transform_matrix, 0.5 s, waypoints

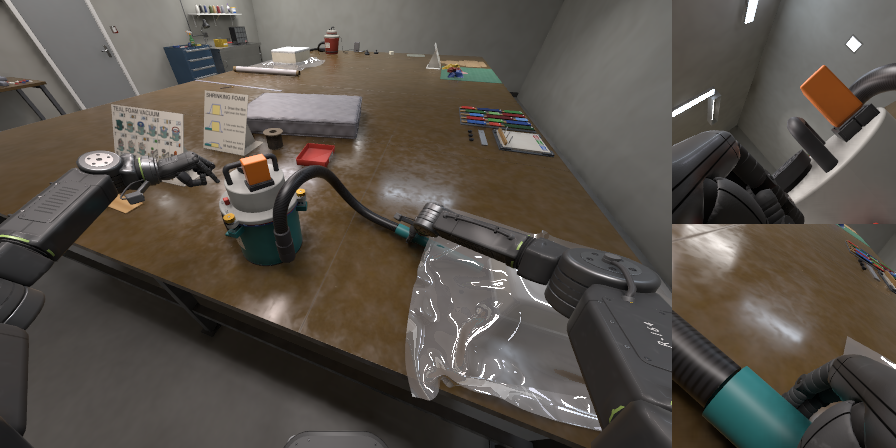R 663 -253 17, 9 15 -98, 87 -50 0, 27, tips 14 18 104, 19 59 105, 5 56 105, -8 34 51, -18 33 47. L 640 313 254, 34 -54 -77, -41 65 -64, 0, tips 18 -37 68, 15 -40 104, 5 -37 62, -9 -34 56, -19 -33 50. Base. Head 0 43. Camera 138 1 568, 73 0 -68, 0 -100 0
right matrix: 0.492 0.866 0.086 0.663 0.853 -0.500 0.150 -0.253 0.173 0.000 -0.985 0.017; gripper: 0.027; thumb: 0.014 0.018 0.104; index: 0.019 0.059 0.105; middle: 0.005 0.056 0.105; ring: -0.008 0.034 0.051; little: -0.018 0.033 0.047
left matrix: -0.846 -0.409 0.343 0.640 -0.534 0.648 -0.544 0.313 0.001 -0.643 -0.766 0.254; gripper: 0.000; thumb: 0.018 -0.037 0.068; index: 0.015 -0.040 0.104; middle: 0.005 -0.037 0.062; ring: -0.009 -0.034 0.056; little: -0.019 -0.033 0.050
base: 0.000 0.000 0.000
head: 0.000 0.750

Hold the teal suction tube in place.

right matrix: 0.551 0.828 0.104 0.656 0.816 -0.561 0.142 -0.259 0.176 0.007 -0.984 0.019; gripper: 0.010; thumb: 0.017 0.056 0.087; index: 0.017 0.037 0.098; middle: 0.004 0.035 0.096; ring: -0.008 0.035 0.049; little: -0.018 0.034 0.045
left matrix: -0.850 -0.403 0.338 0.639 -0.526 0.651 -0.548 0.313 0.001 -0.644 -0.765 0.254; index: 0.014 -0.040 0.105; middle: 0.005 -0.036 0.063; little: -0.019 -0.032 0.050
head: 0.003 0.750
